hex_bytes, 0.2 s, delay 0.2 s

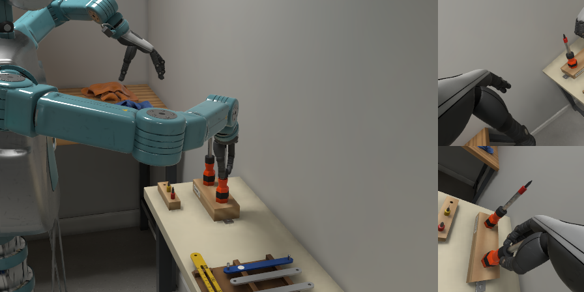R 33 583 1331, 1 100 -1, 26 1 97, 18, tips 14 30 124, 24 64 125, 6 62 125. L -213 413 1616, 0 100 0, -94 0 -33, 96, tips 15 12 123, 21 -106 124, 4 -106 125. Base. Camera 705, 1 36 93, 100 -3 0

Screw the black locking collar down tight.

8038048047F07F6C4DF83800800800800800800800800800800800800800800800000800800800800800800800800800800800800
